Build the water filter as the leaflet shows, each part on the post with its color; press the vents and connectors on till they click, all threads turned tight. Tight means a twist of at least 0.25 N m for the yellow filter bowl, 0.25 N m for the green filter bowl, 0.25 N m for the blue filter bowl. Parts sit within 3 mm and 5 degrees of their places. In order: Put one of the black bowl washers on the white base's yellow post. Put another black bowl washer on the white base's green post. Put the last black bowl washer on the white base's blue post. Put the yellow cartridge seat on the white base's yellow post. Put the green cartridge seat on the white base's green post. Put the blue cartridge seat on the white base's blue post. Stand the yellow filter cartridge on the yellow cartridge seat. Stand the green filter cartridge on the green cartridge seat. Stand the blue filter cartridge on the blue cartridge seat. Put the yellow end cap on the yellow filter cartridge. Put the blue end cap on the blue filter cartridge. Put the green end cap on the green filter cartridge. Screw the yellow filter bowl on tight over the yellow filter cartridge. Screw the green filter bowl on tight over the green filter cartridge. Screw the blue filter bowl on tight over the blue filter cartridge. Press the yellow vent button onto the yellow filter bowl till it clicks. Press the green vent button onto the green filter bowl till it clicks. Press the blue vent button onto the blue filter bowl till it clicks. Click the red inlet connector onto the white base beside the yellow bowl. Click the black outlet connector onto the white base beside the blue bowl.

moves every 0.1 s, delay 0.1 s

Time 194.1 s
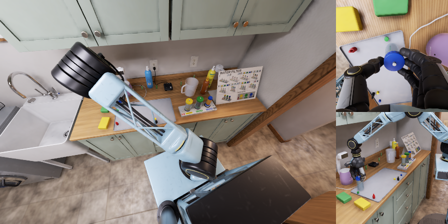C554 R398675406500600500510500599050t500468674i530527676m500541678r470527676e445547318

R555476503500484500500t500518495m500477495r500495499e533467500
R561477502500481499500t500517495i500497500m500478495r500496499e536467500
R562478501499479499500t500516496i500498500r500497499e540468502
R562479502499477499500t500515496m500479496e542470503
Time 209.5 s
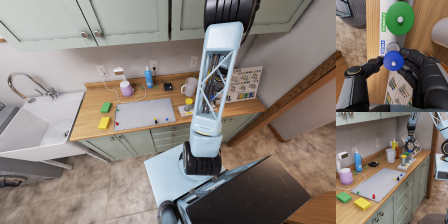C554 R590671414500600500479500598050t500467675i530527677m500540679r470526676e541520349

R496500499499548500500r500499500
R496500500499548500500
R496499501500549500500
R497499501500549500500
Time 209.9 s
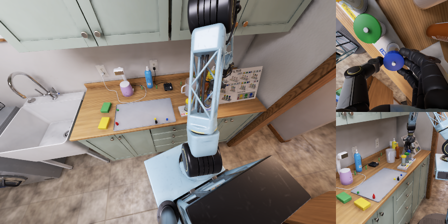C554 R589671414500600501550500586050t500467675i530527677m500540678r470526676e531522353

R497499502499549500500
R497499502500549500500
R498499503500548500500e474514513
R499499503500548500500
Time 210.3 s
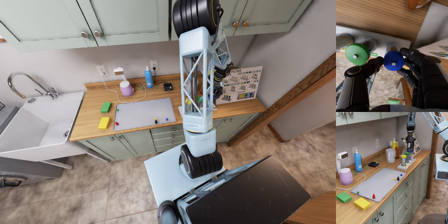C554 R589671414500600501596500529050t500467675i530527677m500540679r470526676e522526357

R499499503500548500500
R500499503500548500500
R501499503500548500500t500513497i500496500m500481497
R501499502500547500500e477519514
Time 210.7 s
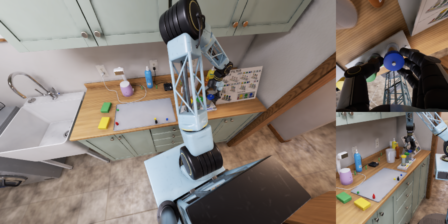C554 R589671415500600500591500458050t500467675i530527677m500540678r470526676e511533363

R502499502501546500500
R502499502501546500500
R502499501500545500500t500511497i500498499m500484497
R503499501500540500500t500510497m500485497e483520512
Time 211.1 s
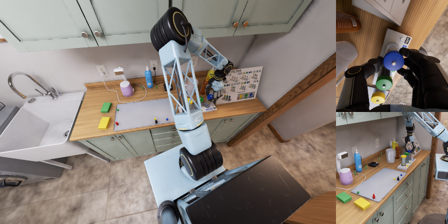C554 R589671416500600500542500409050t500467676i530527677m500540679r470526676e502542369

R502499501501531499500i500499499m500484497r500500499
R502499500501516500500t500509498
R502499500500505500500i500498499m500483497
Rt500510497
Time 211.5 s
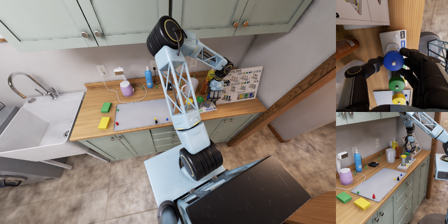C554 R590671416500600500506500400050t500467676i530527677m500540679r470526676e497548372

hold
R501499500t500507498m500489498
Rt500502500i500499500m500497500
Rt500499500i500501500m500501500r500501500
hold
Rt500499500i500501500r500502500
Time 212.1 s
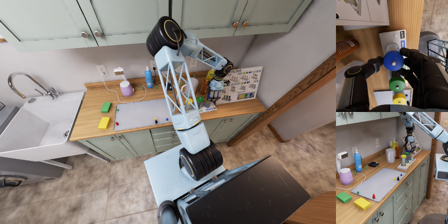C554 R590671416500600500505500400053t500465676i530528677m500542679r470527676e497549372

Rt500499500i500502500m500501500
Rt500496500i500504500m500503500r500504500
Rt500490499i500510500m500507499r500512501
Rt500488500i500514501m500509499r500515502
Rt500490500i500513501r500513502
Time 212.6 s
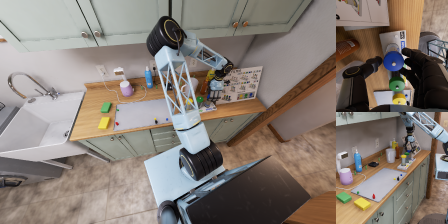C554 R590671416500600500505500400064t500460676i530535677m500547679r470535676e497548372

Rm500503500r500508501
Rm500499500
Ri500502500m500498500
R499499500m500497500
R499499500500496500500m500497500
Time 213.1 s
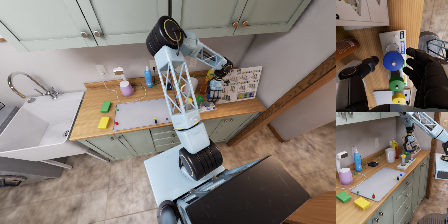C554 R590671416500600500506500400075t500452676i530545678m500550678r470545678e497548372

R499499500500483500500m500496500
R499499500500470500500
R499496499500461500500
R498494499500455501500e517479486
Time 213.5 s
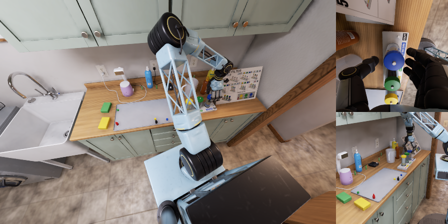C554 R589671416500600500530500404072t500452676i530546678m500547678r470545678e499545370

R498495499500454501500
R499497499500454500500
R499498498499454500500
R499499497499453500500
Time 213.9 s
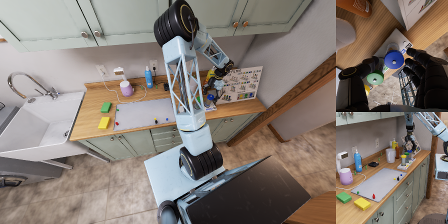C554 R589669416500600500584500446071t500452676i530546678m500546678r470545678e508535364

R500500498500452500500e521484487
R500500498500452500500
R499500497500452501500
R500500497500452501500
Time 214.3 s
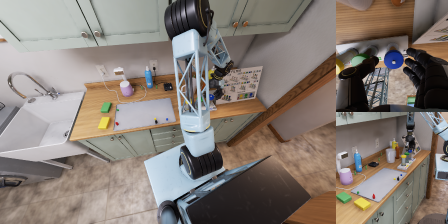C554 R588669415500600500599500516071t500452676i530546678m500546678r470545678e517528358

R502499498500452500500
R501499499500452500500e519491490
R501500499500452500500
R501500499499452500500
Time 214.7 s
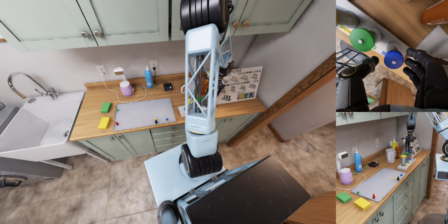C554 R589669414500600500562500578071t500452676i530546678m500546678r470545678e527523353

R502500499499453500500
R502500499500453501500
R502500499500453501500
R502499500500453500500
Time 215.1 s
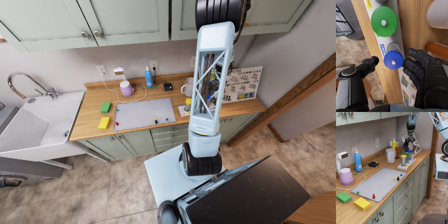C554 R590669413500600500494500600071t500452676i530546678m500546678r470545678e537520349

R502500501500454500500e515497494
R501500501500454500500
R501500501500454500500
R501500501500454501500
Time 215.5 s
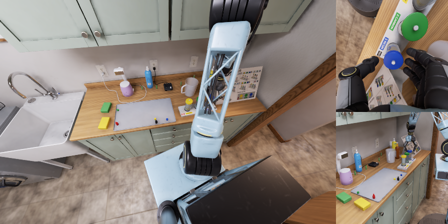C554 R590669413500600500430500572071t500452676i530546678m500546678r470545678e545518346

R501500502500454501500
R501500502500454500500
R500501501500453500500e513500496
R499502502500452500500
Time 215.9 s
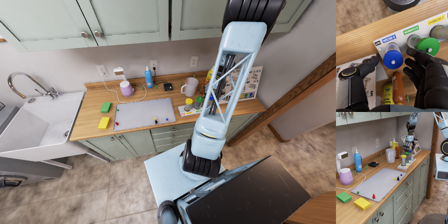C554 R591669414500600500400500509071t500452676i530546678m500546678r470545678e552517343

R499505502500452500500
R500506502500454500500
R499504501500459500500
R499502501500468500500
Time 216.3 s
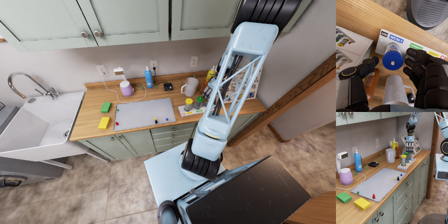C554 R591671415500600500420500440071t500452676i530546678m500546678r470545678e559518342

R499501501500482500500
hold
hold
hold
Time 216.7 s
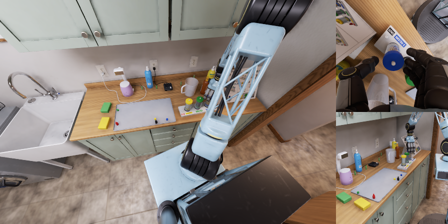C554 R590671415500600500442500418071t500452676i530546678m500546678r470545678e562519341

Rt500502500i500498500m500498500r500498500
Rt500506500i500495500m500494500r500495500
Rt500509500i500491500m500491500r500491500
Rt500511500i500489500m500489500r500489500
Rt500512500i500488500m500493500r500488500
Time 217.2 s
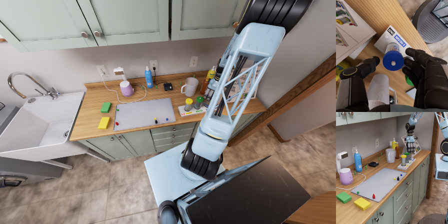C554 R590671415500600500442500419062t500456676i530542678m500541678r470541678e562518341

Rt500501499i500501500m500498499r500501500
Rt500505498i500501499m500495498r500501499
Rt500513496i500498499m500490498r500498499
R501500500500503500500t500518494i500492498m500487497r500492498
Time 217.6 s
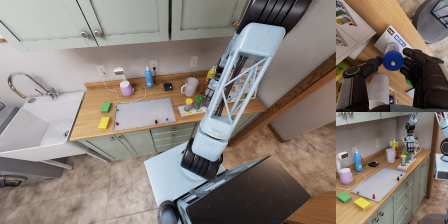C554 R590671415500600500441500419053t500464675i530536678m500540678r470535677e562518341

R501499499500515500500r500493499
R501499498500529500500t500519495i500491499m500482497r500491499
R500499497501539500500m500480496
R500499497501545500500t500519495i500494499e481499505
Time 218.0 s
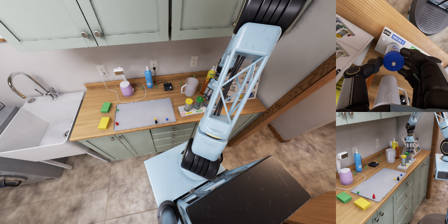C554 R591672415500600500420500440050t500467674i530528676m500540678r470526676e561519342

R500499496500548500500m500479496r500497499
R499499496499548500500t500520494
R499499496500548500500
R498500496500548499500
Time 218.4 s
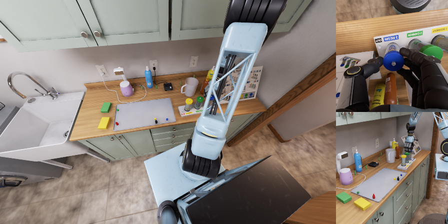C554 R591671415499600500400499507050t500467675i530527676m500540678r470525676e553519344

R497499496500548499500
R497499497499549500500
R497500497499549500500
R496500497500548500500
